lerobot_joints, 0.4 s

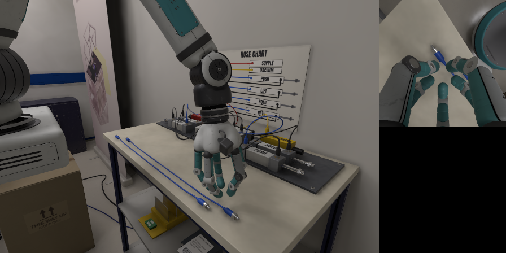R joints 33 23 122 -19 30 -107, 427 -291 58, 0 -20 -98, 0 98 -20, 28, tips 0 -22 147, 21 -7 147, 13 18 146, -13 18 146, -21 -7 146. Torso joints 720. Base. Camera 130 -552 324, 59 75 -30, 79 -62 -1
{"j1.pos": 33.5, "j2.pos": 23.4, "j3.pos": 121.8, "j4.pos": -19.1, "j5.pos": 29.9, "j6.pos": -107.1, "grip.pos": 18, "thumb_x.pos": 0.0, "thumb_y.pos": -21.9, "thumb_z.pos": 146.7, "index_x.pos": 20.7, "index_y.pos": -7.0, "index_z.pos": 146.7, "middle_x.pos": 12.5, "middle_y.pos": 18.1, "middle_z.pos": 146.5, "ring_x.pos": -12.8, "ring_y.pos": 17.8, "ring_z.pos": 146.4, "little_x.pos": -21.0, "little_y.pos": -6.9, "little_z.pos": 146.4, "t1.pos": 719.7, "forward.pos": 0.0, "left.pos": 0.0, "turn_left.pos": 0.0}

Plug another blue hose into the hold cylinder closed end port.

{"j1.pos": 34.2, "j2.pos": 24.3, "j3.pos": 121.2, "j4.pos": -19.4, "j5.pos": 29.3, "j6.pos": -107.4, "grip.pos": 18, "thumb_x.pos": 0.0, "thumb_y.pos": -22.0, "thumb_z.pos": 146.3, "index_x.pos": 20.4, "index_y.pos": -6.9, "index_z.pos": 146.6, "middle_x.pos": 13.0, "middle_y.pos": 17.9, "middle_z.pos": 146.3, "ring_x.pos": -12.6, "ring_y.pos": 17.7, "ring_z.pos": 146.3, "little_x.pos": -20.7, "little_y.pos": -6.7, "little_z.pos": 146.2, "t1.pos": 719.7, "forward.pos": 0.1, "left.pos": 0.0, "turn_left.pos": 0.0}
